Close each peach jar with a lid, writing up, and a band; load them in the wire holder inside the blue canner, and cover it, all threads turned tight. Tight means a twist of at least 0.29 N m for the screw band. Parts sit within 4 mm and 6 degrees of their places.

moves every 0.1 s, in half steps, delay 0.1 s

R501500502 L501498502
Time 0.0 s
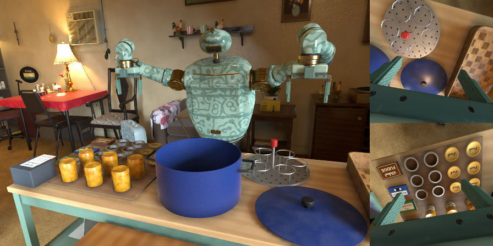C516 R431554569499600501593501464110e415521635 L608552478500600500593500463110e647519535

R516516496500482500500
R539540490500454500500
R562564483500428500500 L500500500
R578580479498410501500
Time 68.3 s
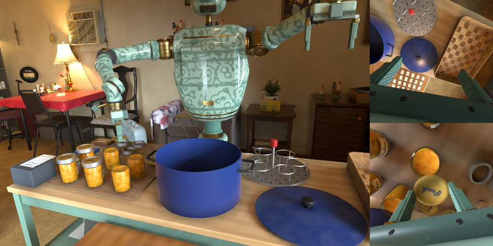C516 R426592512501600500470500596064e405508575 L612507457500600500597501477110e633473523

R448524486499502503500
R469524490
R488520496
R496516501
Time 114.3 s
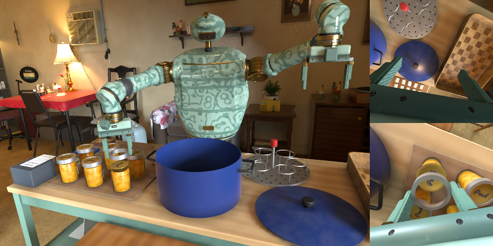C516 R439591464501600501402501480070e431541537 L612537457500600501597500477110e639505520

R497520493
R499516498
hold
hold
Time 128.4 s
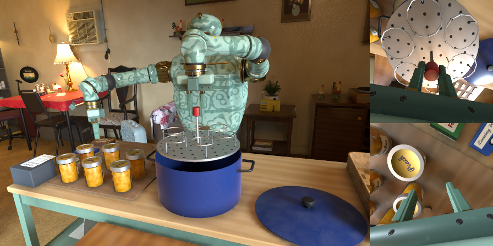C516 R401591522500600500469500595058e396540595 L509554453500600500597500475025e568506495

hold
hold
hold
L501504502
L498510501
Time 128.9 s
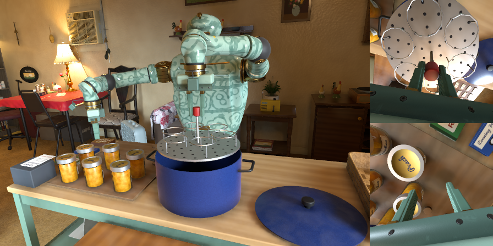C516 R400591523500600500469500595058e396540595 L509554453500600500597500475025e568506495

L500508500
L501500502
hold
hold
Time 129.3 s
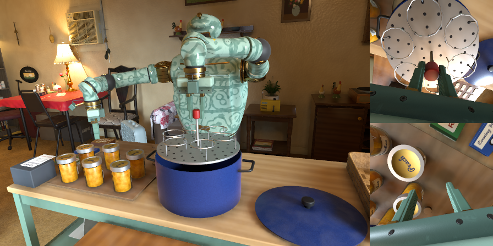C516 R400591522500600500469500595058e396540595 L509556453500600500597500475025e568507495

L500504506
L499514509
L499522509
L500522506
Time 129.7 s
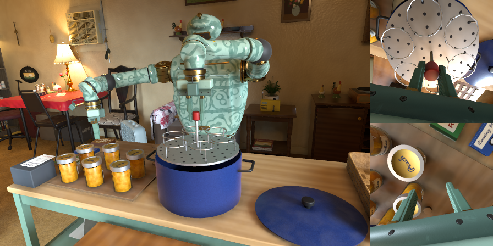C516 R400591523500600500469500595058e396540595 L508558454500600500597500475025e569508494

L501522504
L501522502
L501536502
L501552502
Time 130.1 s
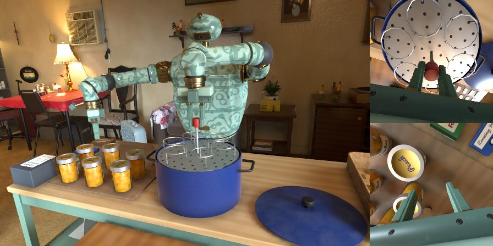C516 R400591523500600500469500595058e396540595 L508564454500600500597500475025e570511493

L501564504
L501568504
L501570504
L501570502
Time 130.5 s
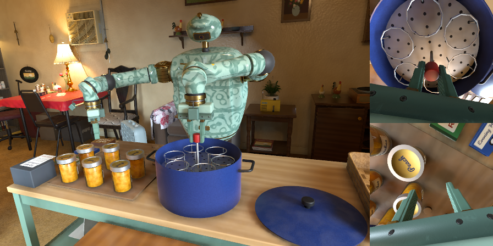C516 R400591523500600500469500595058e396540595 L508579454500600500597500475025e571518491

L501568502
L501562502
L501546502
L501530502
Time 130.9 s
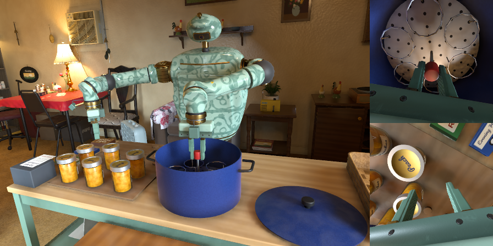C516 R400591523500600500469500595058e396540595 L508594454500600500597500476025e570526490

L501512502
hold
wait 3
L503498501
L502500499
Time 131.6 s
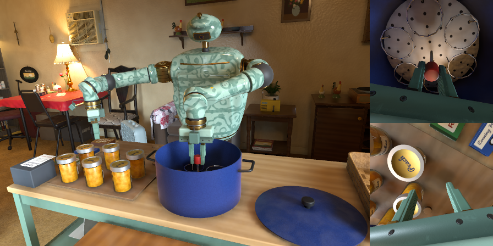C516 R400591523500600500469500595058e396540595 L508597454500600500597500476025e570529490

L502502499
L501502502
L501504502
L501504502
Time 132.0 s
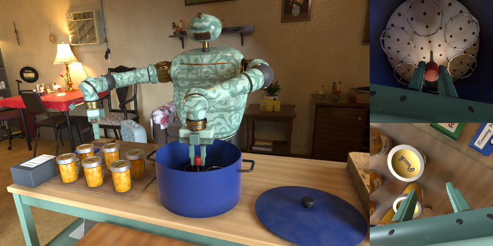C516 R400591523500600500469500595058e396540595 L508598454500600500597500476025e570530490

L501502502
hold
hold
R464496513500516500500 L501502502498500501531
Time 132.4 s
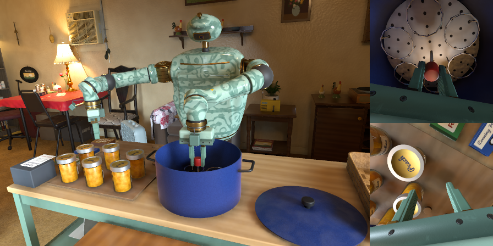C516 R400591523500600500469500595058e396540595 L508599454500600500597500476025e570530490

R429492527500534500529 L501496502e500490500
R409494536500542500500 L501462502500500500500
R413496535500542500500 L501422502498502501500
R431498528500534500500 L499400503491512504500
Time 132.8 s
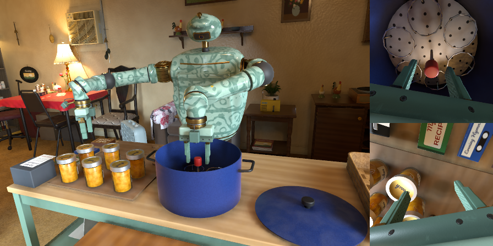C516 R386590528500600500492500600087e395539599 L508594454500600500597500476056e570528490

R455498517501522502500 L493400509479526508540
R479498508501510502500 L485424527465544515500
R495498504 L476448550455560523500
L470468563454566532500
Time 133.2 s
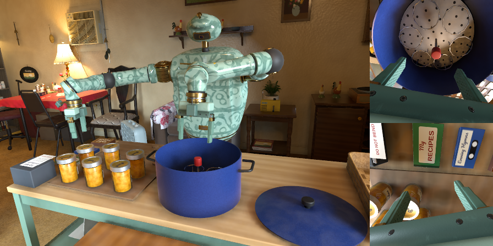C516 R377590531500600500506500600087e395539601 L506576458489598481588501453096e579517491

L465472571456566538500
L463474578461568545500
R500498500 L462472581467568549500e579552506
L464472582472566551500e574562510
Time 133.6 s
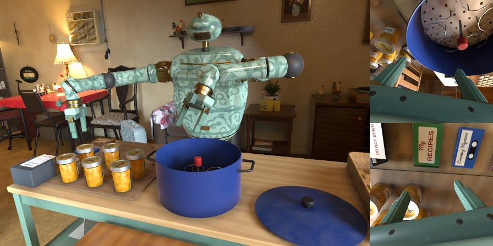C516 R377590531500600500506500600087e395539601 L499570472450580467555500417096e597521490

L466470585478566555500
L467470589488568558500
L471472588493566556500
L479476570499552548500
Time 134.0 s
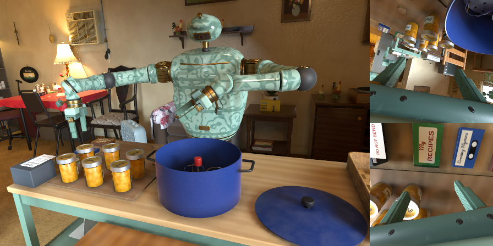C516 R378590531500600500506500600087e395539601 L491564490413549492509500400096e611534493

L484480549503538537500e508532505
L487484535502530529500e497572510
L489488532503526525500e490598514
L492490531503522520500e487592518
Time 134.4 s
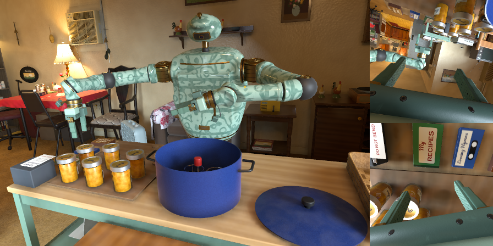C516 R377590531500600500506500600087e395539601 L488560501405526519481500402096e613543495

L497492520503514514500e490558512
L499496509
hold
hold
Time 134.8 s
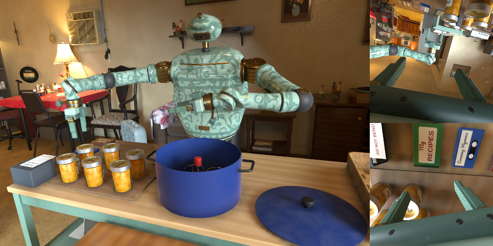C516 R377590531500600500506500600087e395539601 L487559504405517527472500404096e611556497

hold
hold
hold
L500500500
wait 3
B500500507
B500500523
B500500539
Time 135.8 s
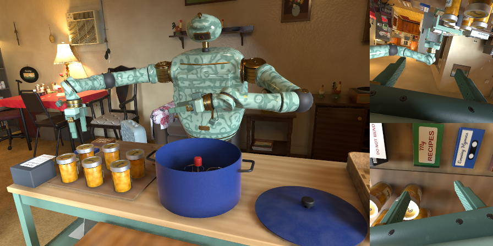C516 R378590530500600500505500600087e395539600 L487559504405517527473500404096e612556498

B500500546
B500500541
B500499524
hold
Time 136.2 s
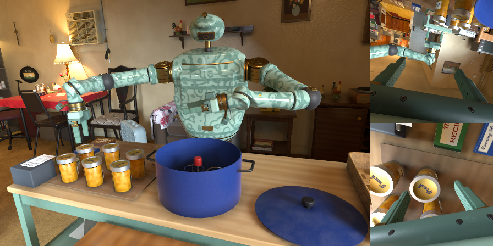C516 R389590511500600500493500600087e397539584 L501559498403517515484500401096e624556508

hold
hold
hold
hold
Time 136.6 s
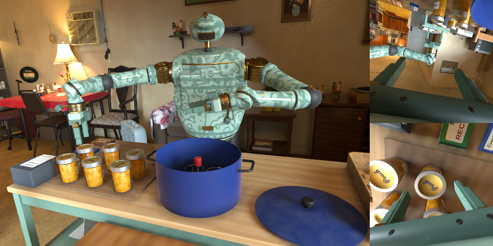C516 R389590510500600500492500600087e397539582 L501559498403517514486500401096e625556509

hold
R500502500
R504522499
R507544497
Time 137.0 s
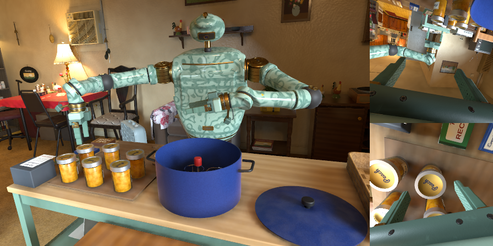C516 R389590510500600500492500600087e397539582 L502559498403517514486500401096e625556509

R506546498
R502536499
R501526502
R501518502
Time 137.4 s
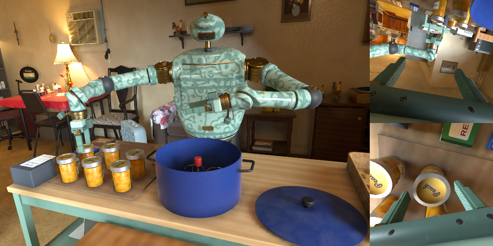C516 R390599509500600500492500600087e397542581 L502559498403517514486500401096e625556509

R500508500
R500502500500500500471
hold
hold
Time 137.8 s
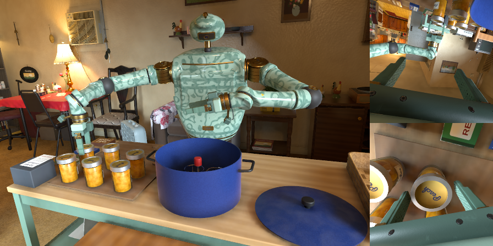C516 R390602509500600500492500600072e397543581 L502559498403517514486500401096e625556509

hold
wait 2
R501476502500496500500
R503448501500488500500
R508410499498472501500
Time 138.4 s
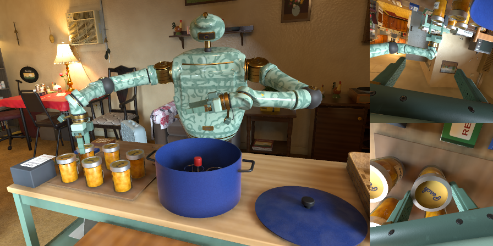C516 R390601509500600501491499600070e397543581 L501559498403517514486500401096e625556509

R516384498498454501500
R529372498500444500500
R547378495499442498500
R571394490499442498500
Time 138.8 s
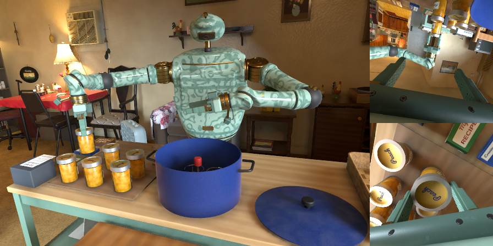C516 R394579509500600500463500593070e397536580 L501559498403517514486500401096e625556509

R594412488500442500500
R611440488500442500500
R624460488497442499500
R628472488499442498500
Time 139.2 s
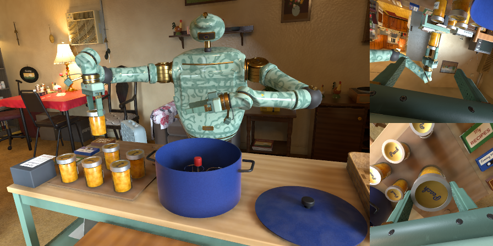C516 R411561507499600500428499569070e399529575 L502559498403517514486500401096e625556509

R631478489499440498500
R632480489499442498500e529476446
R634480488499442498500e540472436
R631478489500442500500e546478434
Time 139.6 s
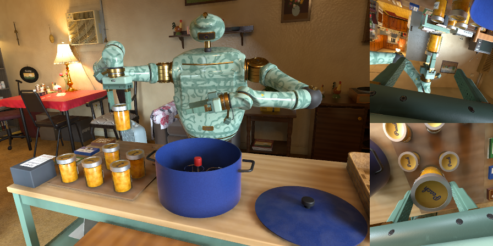C516 R438557505500600500405500533070e404526564 L501559498403517514486500401096e625556509

R631478489500442500500e553482431
R632480489499442498500e563474429
R628480488499444498500e567476434
R619480492499448498500
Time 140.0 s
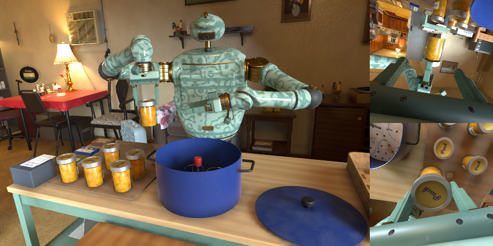C516 R465553502500600500400500491070e415521549 L502559498403517514486500401096e625556509

R602482494499454498500
R575486495499466498500
R546492498500480500500
R522494500500490500500
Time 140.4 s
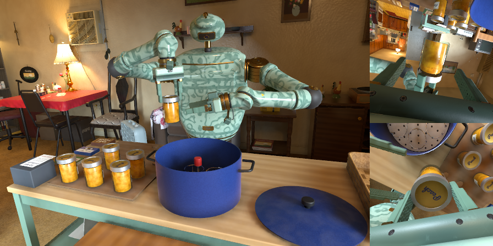C516 R487551501500600500409500459070e429518538 L502559498402517514486500401096e625556509

hold
hold
hold
L475506503
